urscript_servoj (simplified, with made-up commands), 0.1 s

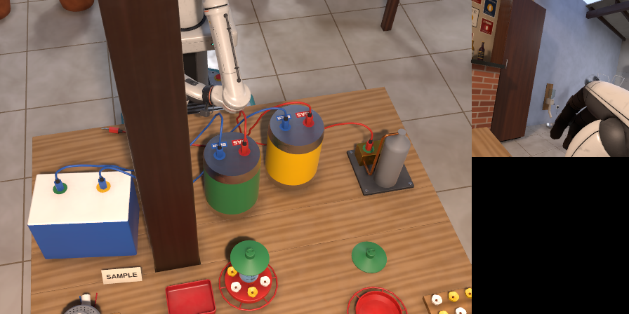R joints -10 43 101 -94 125 136, 500 -164 134, -8 -71 -70, -69 -47 55, 18, tips 24 39 154, 24 95 157, 9 62 106, -14 57 94, -30 55 85. Torso joints 459. Base. Camera 1821 -163 1563, -59 13 -79, 19 98 1
servoj([-0.1669, 0.7455, 1.7567, -1.6384, 2.1827, 2.3700])
rq_move(221)
set_thumb([0.024, 0.039, 0.154])
set_index([0.024, 0.095, 0.157])
set_middle([0.009, 0.062, 0.106])
set_ring([-0.014, 0.057, 0.094])
set_little([-0.030, 0.055, 0.085])
set_torso([0.459])
set_base([0.000, 0.000, 0.0000])

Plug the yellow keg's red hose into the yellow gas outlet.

servoj([-0.0579, 0.7450, 1.7040, -1.4843, 2.1129, 2.4614])
set_index([0.024, 0.094, 0.157])
set_middle([0.009, 0.062, 0.105])
set_ring([-0.014, 0.058, 0.094])
set_little([-0.030, 0.056, 0.085])
